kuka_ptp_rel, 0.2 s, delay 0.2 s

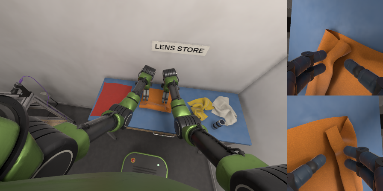R joints -16 30 61 -8 -85 -156, 566 -75 897, -53 -1 -85, -84 16 53, 27, tips 0 -23 146, 12 21 146, -12 21 147. L joints -16 30 61 -8 -86 -155, 563 78 896, -54 -1 -84, 83 18 -53, 27, tips 0 23 145, 12 -22 146, -12 -22 146. Torso joints 720. Base. Camera 103 11 1710, 51 9 -86, 17 -99 0

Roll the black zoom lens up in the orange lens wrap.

R: PTP_REL {A1 -0.24, A2 -0.91, A3 2.29, A4 -0.56, A5 0.21, A6 0.09}
R: GRIP(27.6)
L: PTP_REL {A1 -0.15, A2 -0.96, A3 2.40, A4 -0.36, A5 0.26, A6 -0.08}
